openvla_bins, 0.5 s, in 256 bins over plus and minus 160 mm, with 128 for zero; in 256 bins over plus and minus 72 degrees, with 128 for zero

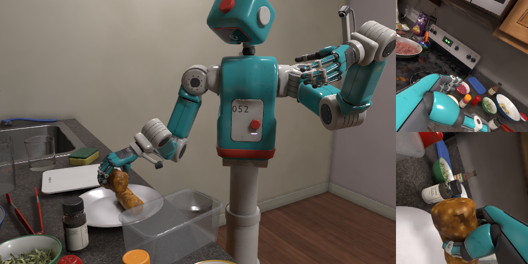R -215 122 849, -43 87 25, -69 -13 -72, 31, tips 11 9 82, 14 49 83, 3 52 83, -9 46 81, -19 47 72. L 181 -116 596, -96 18 23, 13 -44 89, 63, tips 10 8 81, 14 -69 82, 3 -70 83, -8 -70 80, -19 -69 68. Camera 455, 0 -97 -26

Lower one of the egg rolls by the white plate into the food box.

184 130 62 129 97 120 65 128 128 128 128 128 128 128 128 128 128 128 128 128 128 128 128 128 128 128 128 128 255 128 128 128 128 128 128 128 128 128 128 128 128 128 128 128
